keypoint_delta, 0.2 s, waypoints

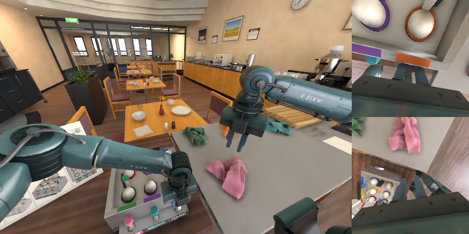R 191 269 287, 0 100 -1, 79 -1 -61, 22. L 7 489 222, -2 100 1, 95 1 33, 24. Base. Camera 583, 0 49 87, 100 0 0

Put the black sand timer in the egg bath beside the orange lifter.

R500500500 L500503500519500506481500494 B500500500
